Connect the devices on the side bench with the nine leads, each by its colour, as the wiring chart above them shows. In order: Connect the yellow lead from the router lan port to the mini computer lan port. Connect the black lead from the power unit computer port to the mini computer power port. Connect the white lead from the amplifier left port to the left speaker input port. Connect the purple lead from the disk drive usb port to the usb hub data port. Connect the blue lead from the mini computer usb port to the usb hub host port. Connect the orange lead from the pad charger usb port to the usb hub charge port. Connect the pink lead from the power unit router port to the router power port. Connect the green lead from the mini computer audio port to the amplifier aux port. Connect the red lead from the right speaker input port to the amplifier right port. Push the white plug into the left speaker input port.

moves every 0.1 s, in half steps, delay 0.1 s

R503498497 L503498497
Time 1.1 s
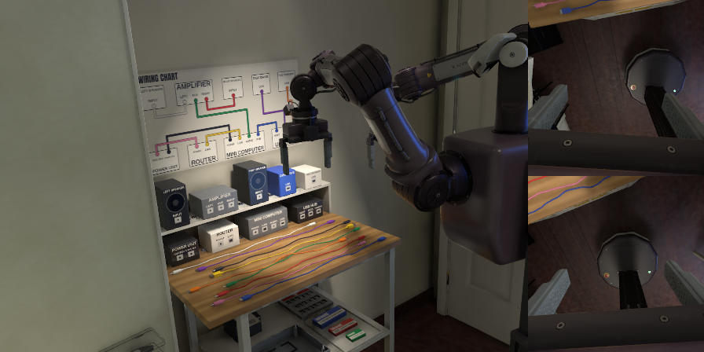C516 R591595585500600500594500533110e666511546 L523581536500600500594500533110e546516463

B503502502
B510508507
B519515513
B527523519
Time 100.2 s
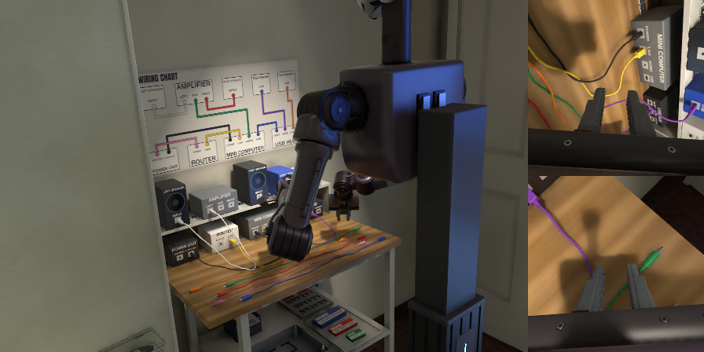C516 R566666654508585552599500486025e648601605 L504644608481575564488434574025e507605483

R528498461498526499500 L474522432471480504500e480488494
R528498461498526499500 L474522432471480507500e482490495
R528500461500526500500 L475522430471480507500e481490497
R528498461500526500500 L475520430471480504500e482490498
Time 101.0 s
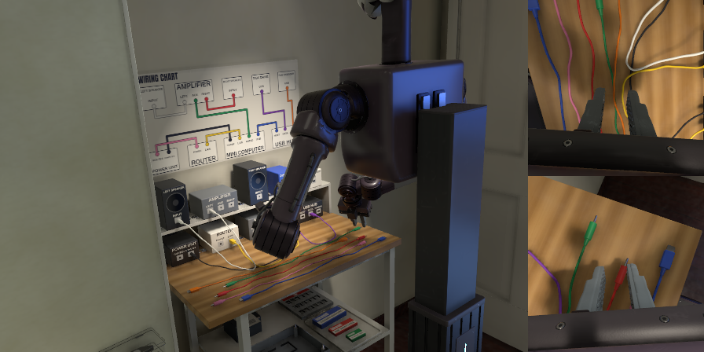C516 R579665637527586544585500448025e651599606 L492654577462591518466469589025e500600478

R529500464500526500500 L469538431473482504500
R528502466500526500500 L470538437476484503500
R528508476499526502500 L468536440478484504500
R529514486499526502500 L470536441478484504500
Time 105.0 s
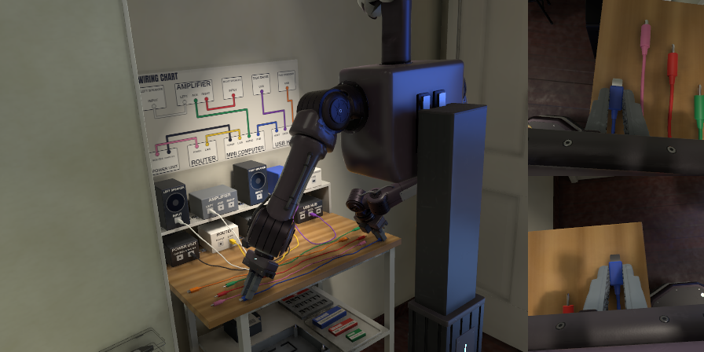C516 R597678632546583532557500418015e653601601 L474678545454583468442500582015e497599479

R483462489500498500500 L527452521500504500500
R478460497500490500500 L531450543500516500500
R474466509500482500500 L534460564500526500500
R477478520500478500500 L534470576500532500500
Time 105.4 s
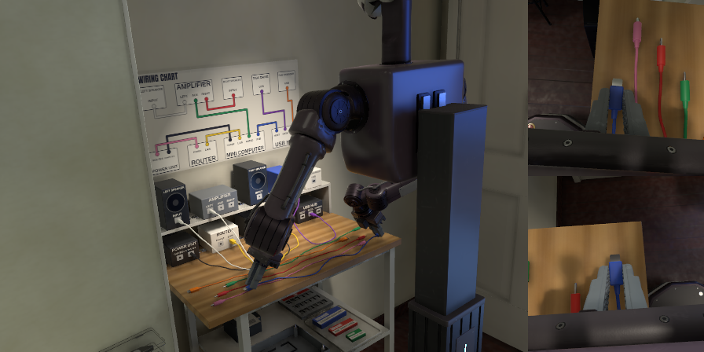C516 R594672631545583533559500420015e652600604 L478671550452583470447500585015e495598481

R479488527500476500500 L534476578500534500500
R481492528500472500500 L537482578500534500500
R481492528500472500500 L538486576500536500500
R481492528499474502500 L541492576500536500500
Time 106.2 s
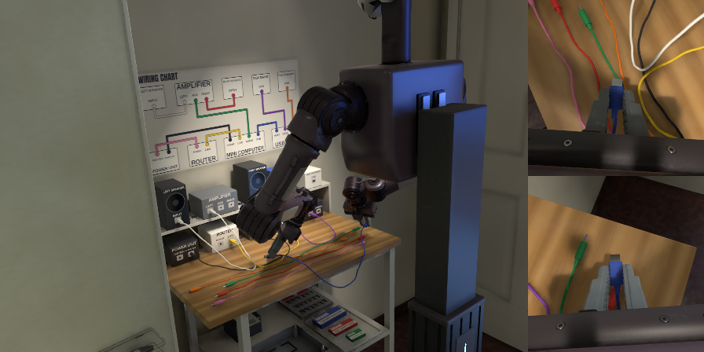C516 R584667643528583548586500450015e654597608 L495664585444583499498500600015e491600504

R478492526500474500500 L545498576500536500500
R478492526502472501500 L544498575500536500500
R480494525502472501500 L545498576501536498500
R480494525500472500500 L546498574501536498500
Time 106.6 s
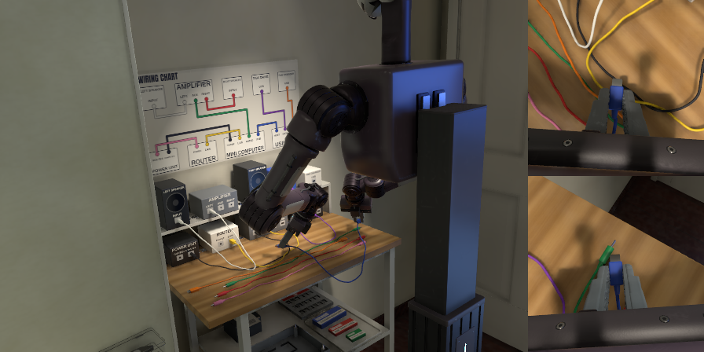C516 R579665650518583553595500469015e655596608 L504664603445582514525500597015e492600517

R480494525500474500500 L545498573500534500500
R478496526500474500500 L539500572500536500500
R478498526500472500500 L530500571501536498500
R479498524500472500500e502504494 L513502567501536498500e501482542
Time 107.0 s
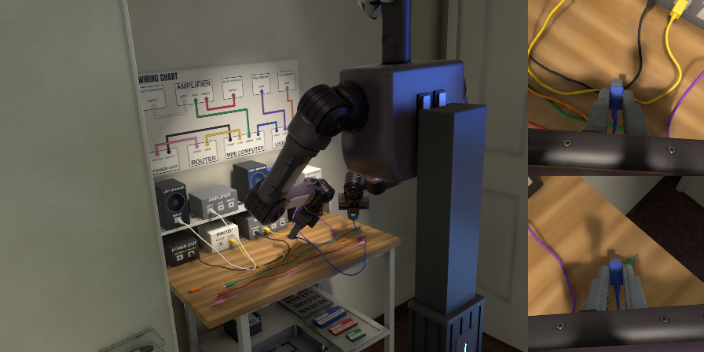C516 R574665656506583556599500489015e656597605 L514664620451583528551501586015e495599529

R477498523502474501500 L498502561501536498500
R476498525501474503500 L481504557501536498500
R477498523499472502500 L468508555500534500500
R480498523500472500500 L464512560500528500500
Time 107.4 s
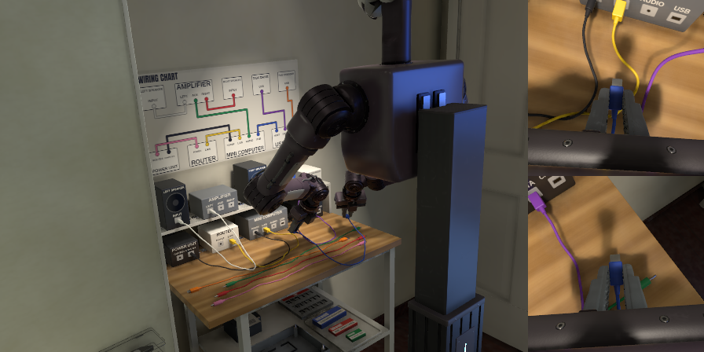C516 R569665662494583556599500510015e656598604 L514666635462583541573500569015e493595537

R479498524500474500500 L470514566501520498500
R478498526500474500500 L483516568501510498500e527480557
R479500524500472500500 L496514563e541482561
R479498524500472500500 L510510553e550486555
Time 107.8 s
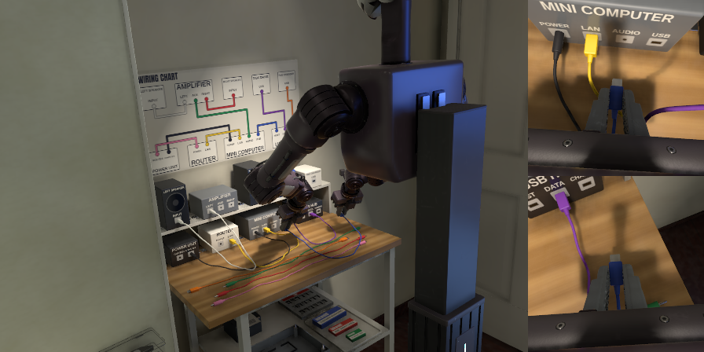C516 R564665668483583553595500531015e655599604 L507669650469583546583500556015e495590546

R480498523500474500500 L519506544
R478498522500474500500 L523504537
R479498520502474501500 L522504532
R487496513502484501500 L514500519
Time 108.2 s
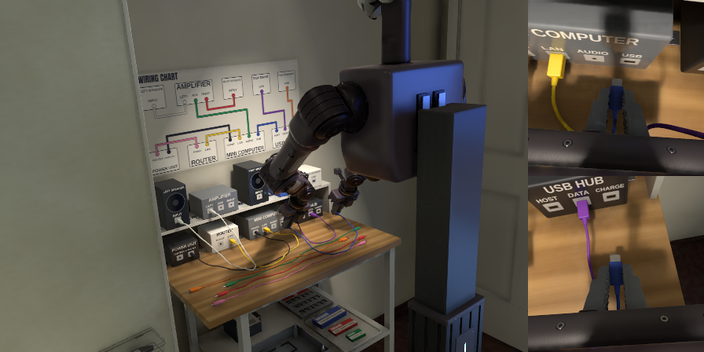C516 R560665674472583548586500550015e653598607 L510672661469583546583500556015e506588557

hold
hold
R499498494500500500500
hold
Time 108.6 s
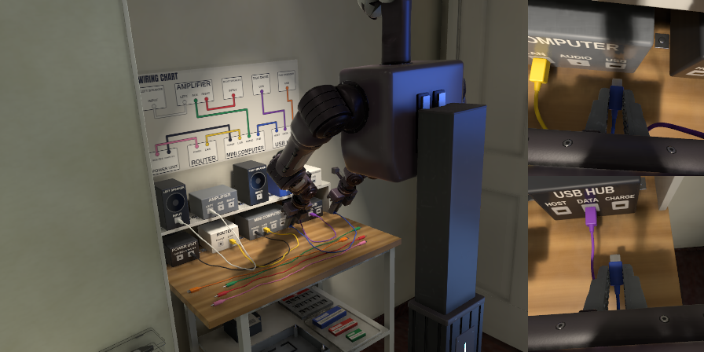C516 R558665676468583546583500556015e652598608 L512672664469583546583500556015e510587560

hold
hold
L501498496
hold
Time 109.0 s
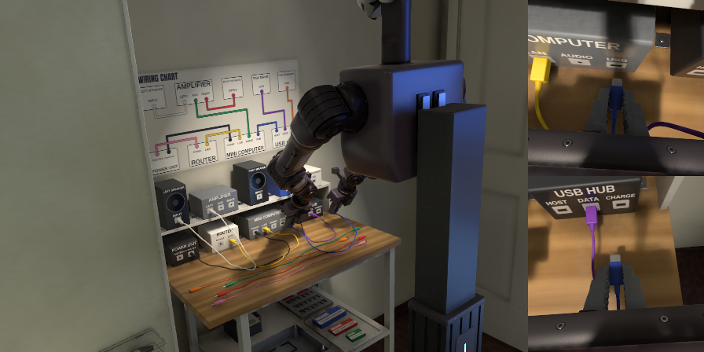C516 R558665676468583546583500556015e652598608 L512672664469583546583500556015e510587560

hold
hold
L493496500
L487494505501500503500
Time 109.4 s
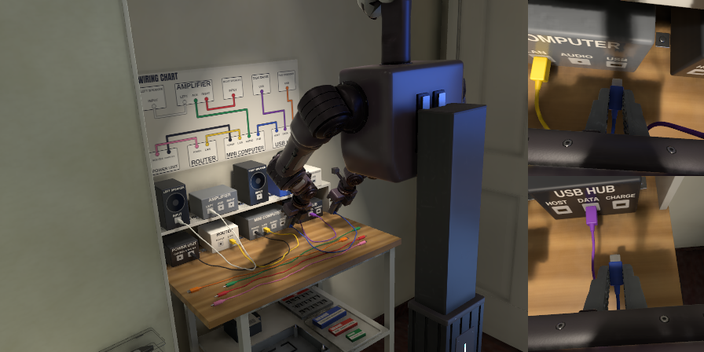C516 R558665676468583546583500556015e652598608 L512672664469583546583499556015e510587560

L487494508
L491496506
L493496507
L493496507
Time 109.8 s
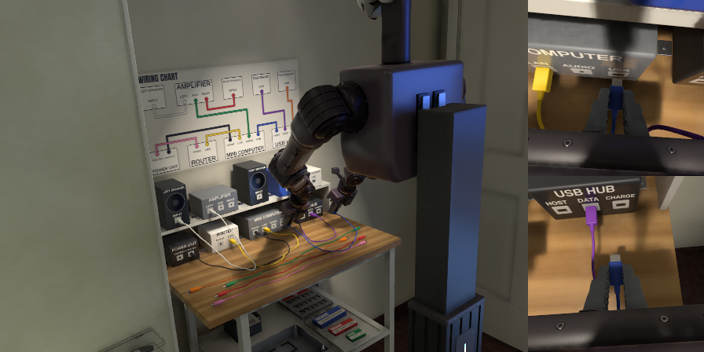C516 R558665676468583546583500556015e652598608 L510672666468583546583501556015e512585562

L493494507
L489492509
L487490513
L484490516
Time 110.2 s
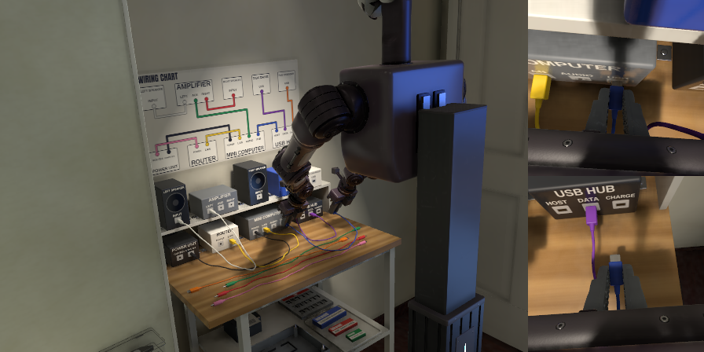C516 R558665676468583546583500556015e652598608 L509672668468583546583501556015e515583564

L484490516
hold
hold
hold
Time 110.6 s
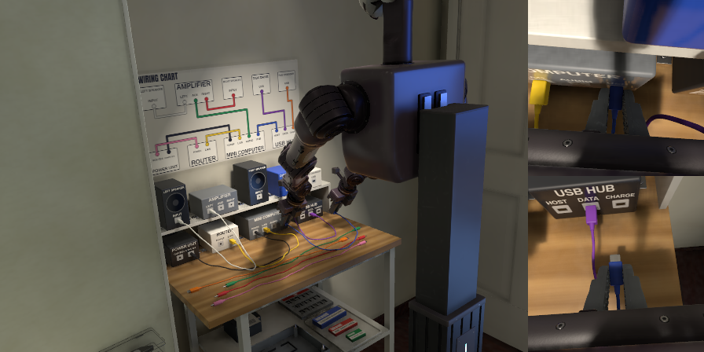C516 R558665676468583546583500556015e651598608 L508672669469584545583501556015e519581567

L494492501503500502500
L498496496502500501510
L499496494500500500500
hold
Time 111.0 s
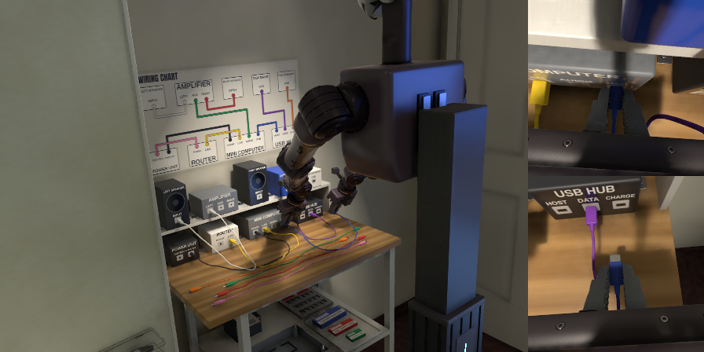C516 R558665676468583546583500556015e651598608 L508672669469584544583501556015e517582566

hold
hold
hold
L502494494
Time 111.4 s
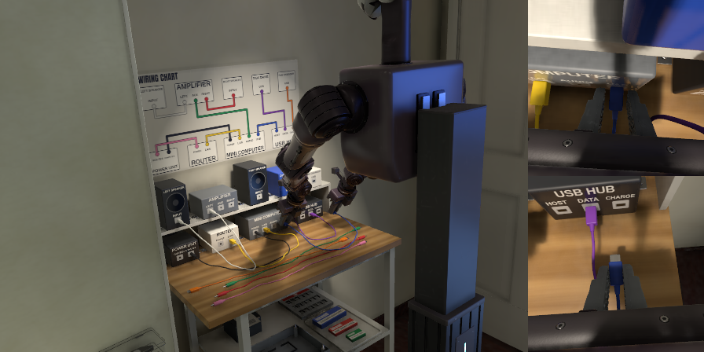C516 R558665676468583546583500556015e652598608 L508672669469584544583501556025e517582566

L510484478e470504487
L521472461e442512471
L523472441500494500500
R497496493 L524476425500486500500
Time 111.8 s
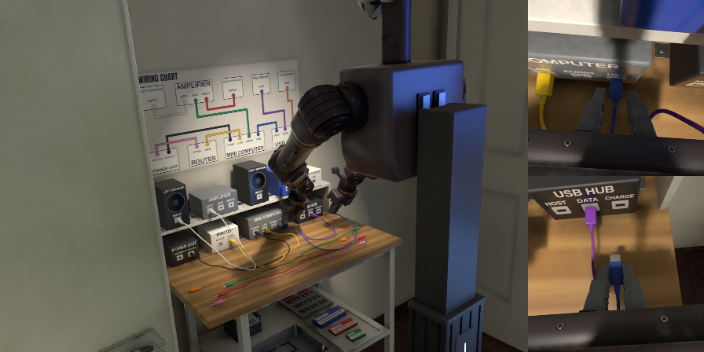C516 R558665676468583546583500556015e652597608 L510669666469584545583501556025e509584562

R478496471 L520482410502480501500
R456496447 L508486402502474501500
R437500450 L480488405500470500500
R426508474 L451488412500468500500
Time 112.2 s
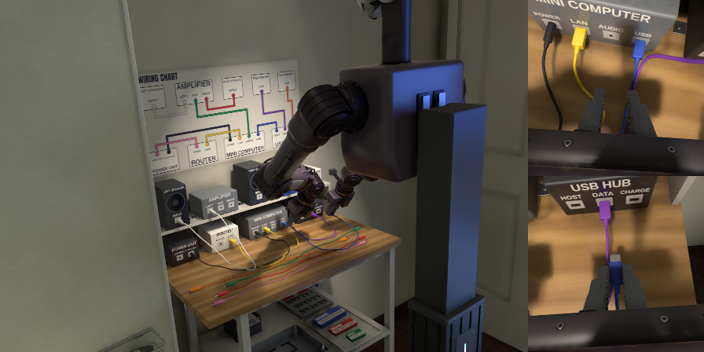C516 R555665672468583546582500557015e650599607 L515665650463583542576501565025e499591548

R435518504 L431490420502470501500e464512442
R449524529 L422492426502472501500e466506443
R464522539 L421490430500472500500e473508443
R473516537500500500500 L426488434499472502500
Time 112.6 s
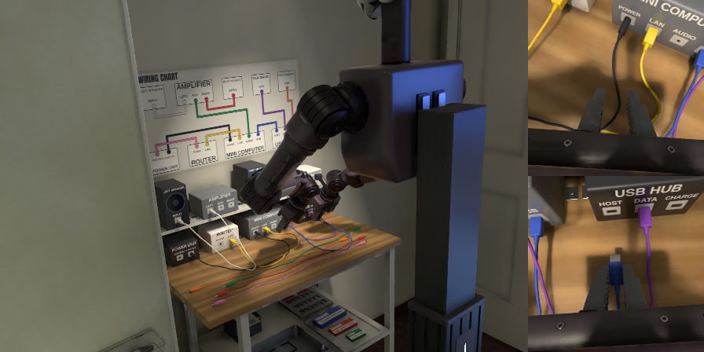C516 R539669670468583546583500556015e637602609 L501662629454583532557500582025e491595533

R479508532 L454490457501482503500
R483500525 L485496483
R492498516
hold
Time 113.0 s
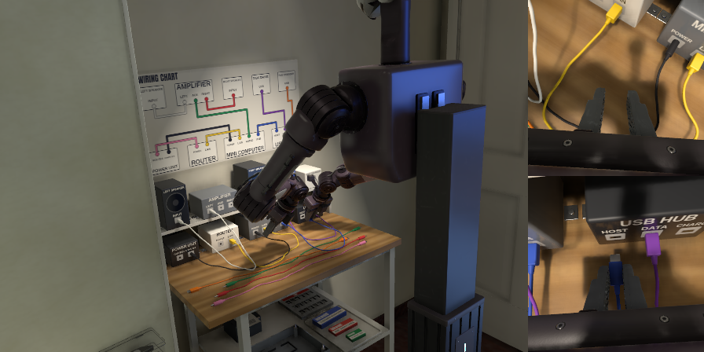C516 R533671678469583546583500556015e628601612 L491661620450582526546500589025e488596525

hold
hold
hold
hold
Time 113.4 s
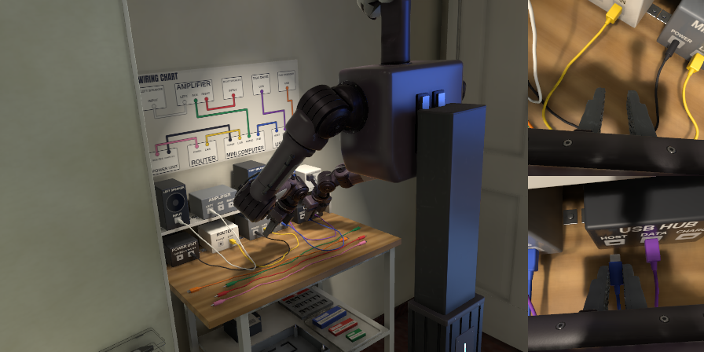C516 R533671679468583546583500556015e627601612 L491661620449582526546500589025e488596525

R497498505
R494498513
R491498513
R493498510
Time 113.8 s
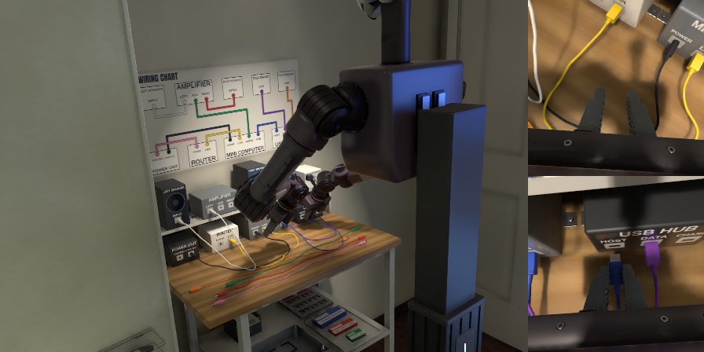C516 R532672680468583546583500556015e626600613 L491661620449582526546500589025e488596525

R494496508
R493498510e482490512
R492498512e479488513
R492496516 L499500497
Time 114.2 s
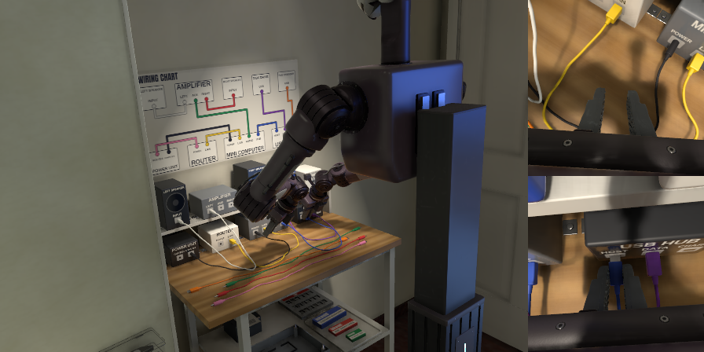C516 R531671683469583546583500556015e623599614 L491661620449582526546500589025e488596525

R488494521
R486492522
R488492518 L499500502
hold
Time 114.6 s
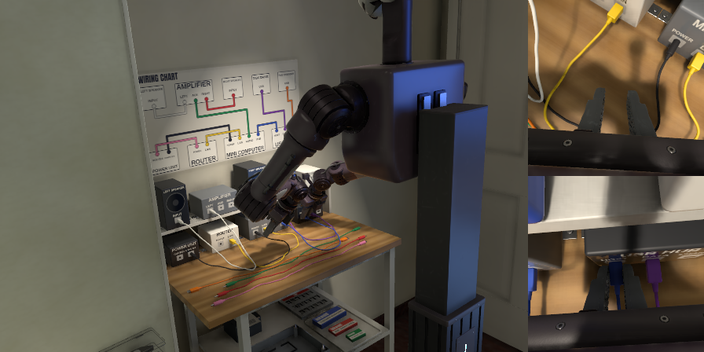C516 R530671684470584545582499557015e620598615 L491661620449582526546500589025e488596525

hold
hold
R496496507503500502500
R500498500502500501510
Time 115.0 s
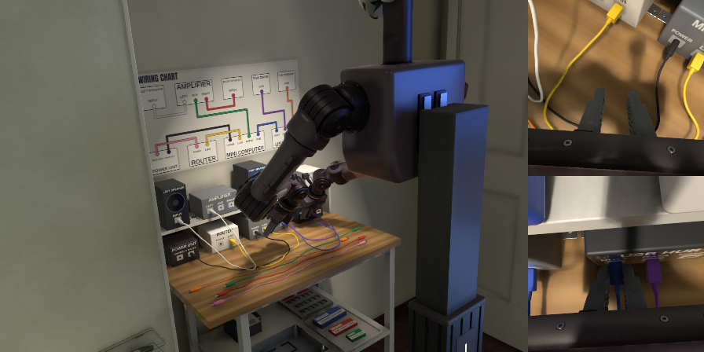C516 R530671684470584545582499557015e619598615 L491661620449582526546500589025e488596526

R501498498500500500500
R499498497
hold
hold
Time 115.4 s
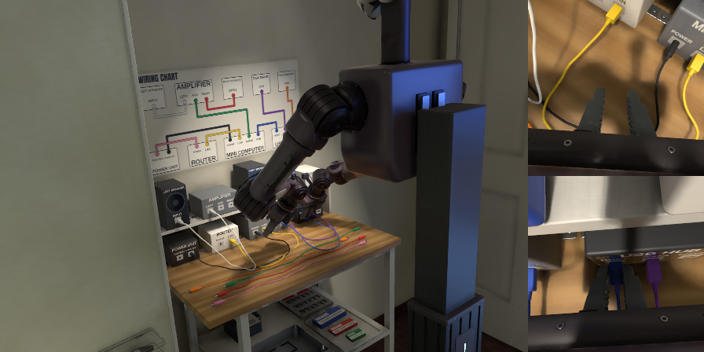C516 R530671684470584544582499557017e620598615 L491661620449582526546500589025e488596526

hold
R503496495 L499498494500498500500
R515484478 L493502474500490500500
R527472463500502500500 L487506451500482500500
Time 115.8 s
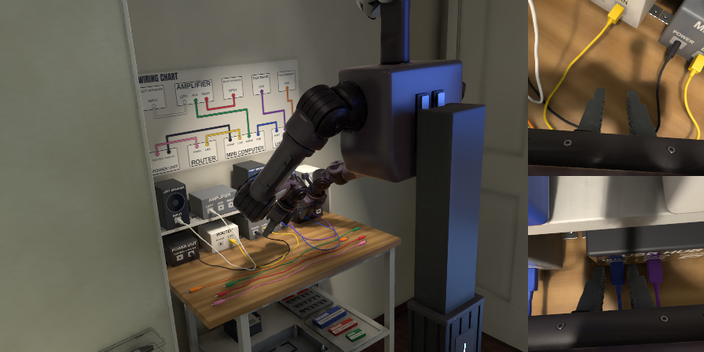C516 R530671683470584545582499557025e621598615 L491661619449582525544500590025e488596525

R533472455500512500500 L484506441500478500500
R534480453500524500500 L480504443501478498500
R531490458500530500500 L471506449500478500500
R526496465500532500500 L465506455500478500500
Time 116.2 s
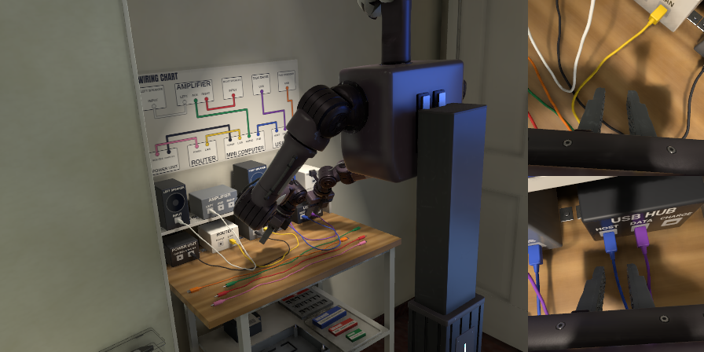C516 R537666674476584548589500546025e631601611 L487662607446583516529500596025e488598517

R527500467498534499500 L460504459500478500500
R531498465498536499500 L459502460500478500500
R530498462500536500500 L457502459500478500500
R530498462500534500500 L456500461500478500500
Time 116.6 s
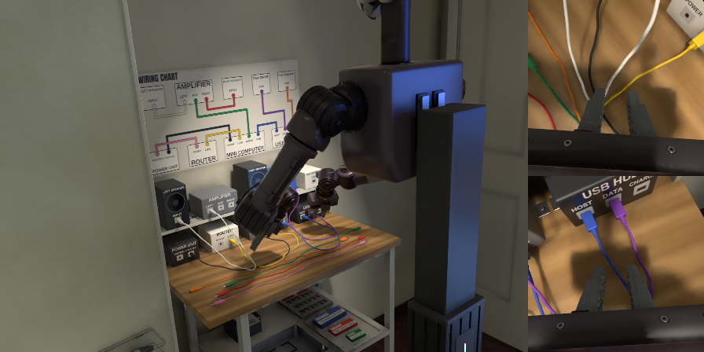C516 R543666666489585552598500521025e634603607 L478663598444583507512500599025e488599510

R530498462500534500500 L457500464499478502500
R529498464500534500500 L457502464499478502500
R528500466498534499500 L455502463500478500500
R529500464498534499500 L455502463500478500500
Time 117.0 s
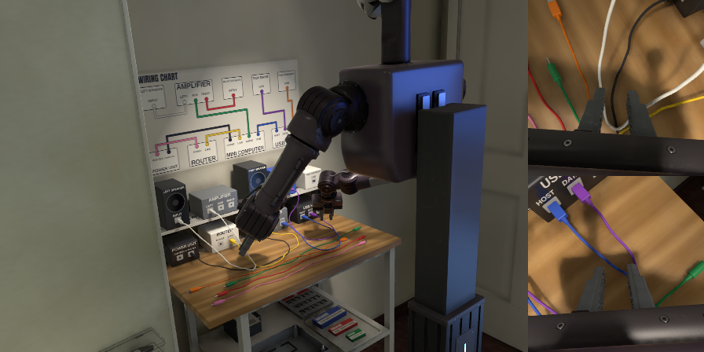C516 R550666658503585553600500495025e635603607 L468664590444583497495501600025e490600505

R528498461500534500500 L455500463500478500500
R530498462500534500500 L457500464502478501500
R530498462500534500500 L458502462502478501500
R530498462498534499500 L457500464500478500500
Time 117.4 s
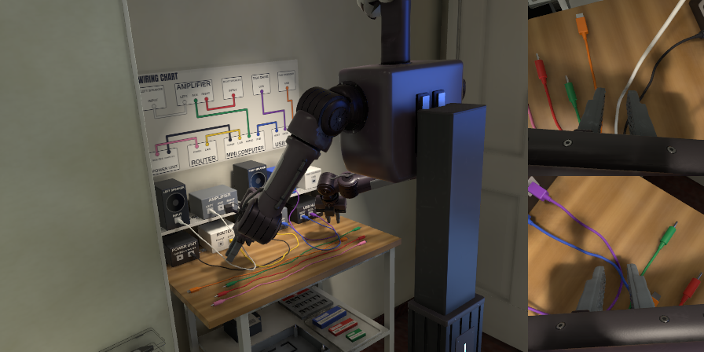C516 R556666651515585550596500472025e635603607 L459665583445583489480500598025e491601501

R527498463498534499500 L457502464500478500500
R526498462500534500500 L459504465500478500500
R520502463500534500500 L460506466499478502500
R511506466500534500500 L462510467499480502500
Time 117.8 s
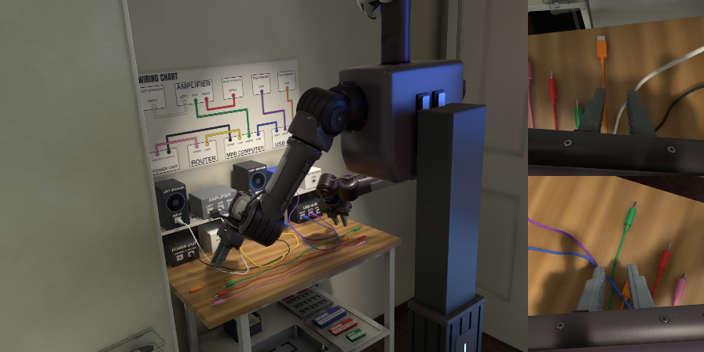C516 R561665643527586544585500448025e634603607 L449665575448583480463500593025e492601499

R496512471499534502500 L464514471500482500500
R483516474499534502500 L470516473500482500500
R476518474500534500500 L471518475500482500500
R477516477500532500500 L474518478500484500500
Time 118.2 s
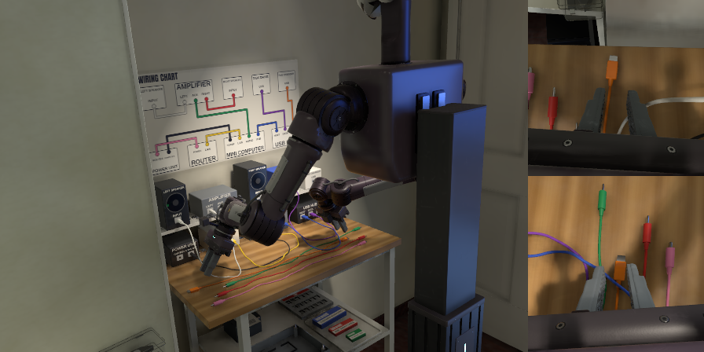C516 R560669636538586533566500425025e627605605 L439669568452583471448500586025e492601500

R487510484500518500500 L487508487
L498500496502498501500
R503500499499500502500
R504498501 L506496499
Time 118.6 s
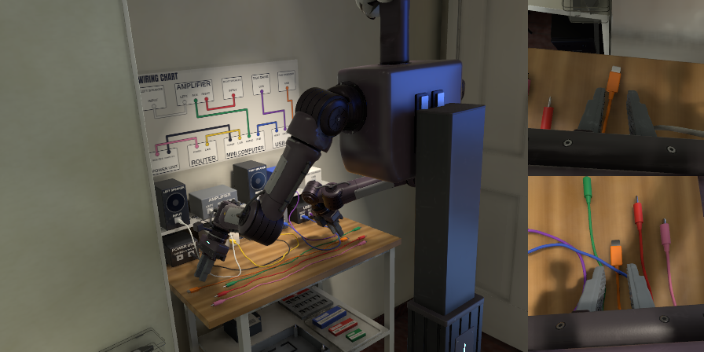C516 R557671633542586529557500418025e620606603 L436672565454583468443500582025e492601501

hold
hold
R521502512502500497500 L495502497500504500500
R540502522504500493500 L489506491500508500500
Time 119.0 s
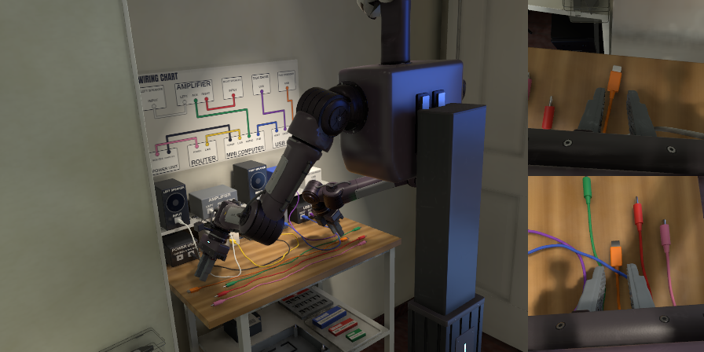C516 R558671633542586528557499418025e620606603 L436672565454583469444500583025e492601501

R549502528506500494500 L490506486499508502500
R547504527505500496500 L491506489499508502500e486490496
R534510518502500497500 L491506489500510500500e486490496
R519518508502500497500 L489508488500508500500
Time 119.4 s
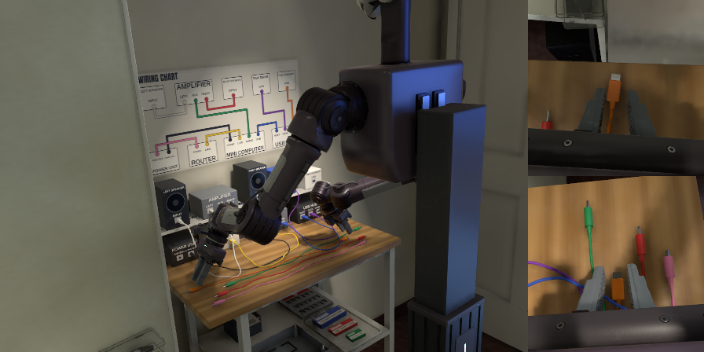C516 R567672639546583531556500417025e626605605 L433674563451582471450500586025e490600499

R508522503 L492510490500506500500
R501522498 L496510495
R491514492 L499508497
R481504485 L503508499
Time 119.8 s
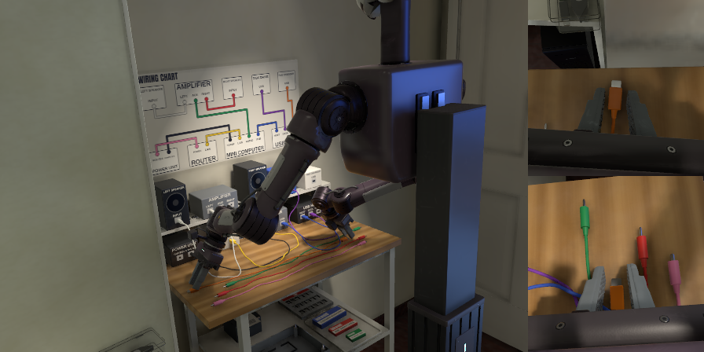C516 R568677640547582532556500417025e625605604 L431676561450583473453500588025e489599497

R475500483 L503506499
R478500483 L503504499
R487502487 L502504501
R500506493 L503504499
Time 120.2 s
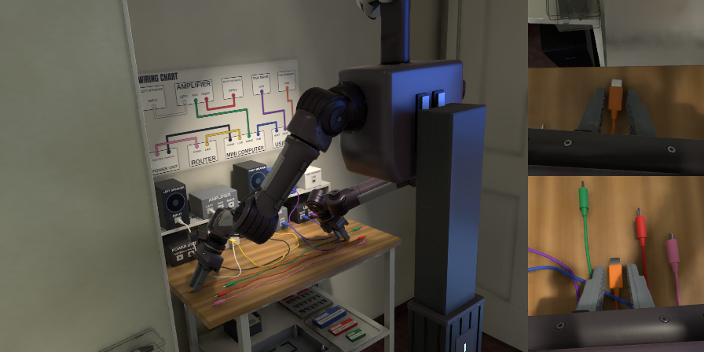C516 R563677636547582532556500417025e621606603 L432678561450583473453500588025e489599498

hold
hold
R503498499500500500475 L503498499500500500475
hold
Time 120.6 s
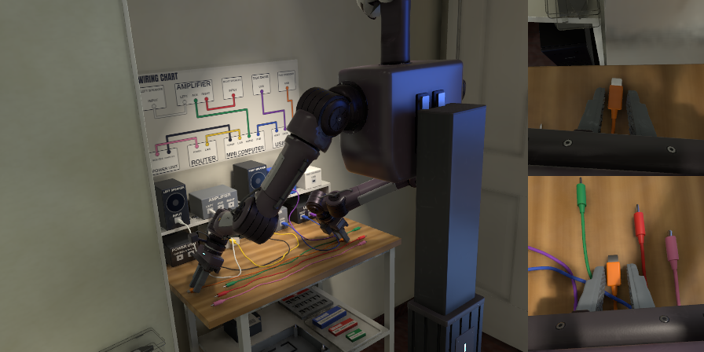C516 R563678636547582532556500417025e620606602 L432679561450583473453500588025e489599498

hold
hold
hold
hold
hold
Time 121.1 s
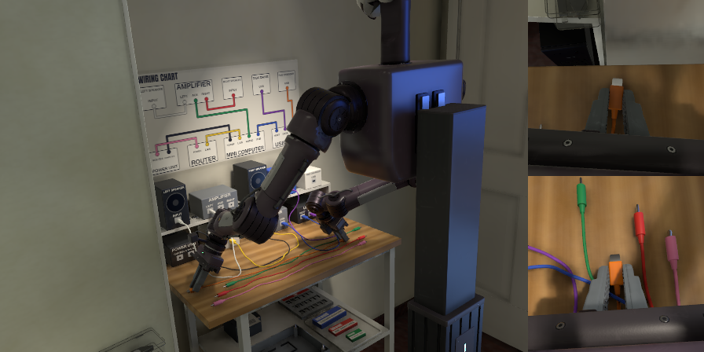C516 R563678636547582532557500417015e620606602 L432679561450583473453500588015e489599498

hold
hold
hold
L504498501
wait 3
R491474492 L516474491500502500500
R478450485500496500500 L533454483500504500500
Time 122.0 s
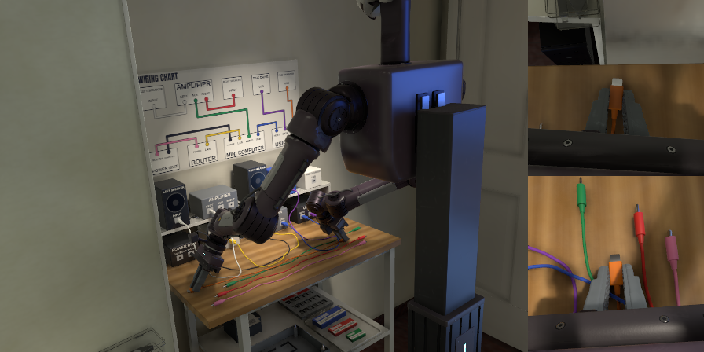C516 R563678636547582532557500417015e620606602 L432679561450583473453500588015e489599498

R480454491500482500500 L552454477500514500500
R487470501500470500500 L570462475499524502500
R491480511500466500500 L579468479499530502500
R489486512499466502500 L580472484500532500500
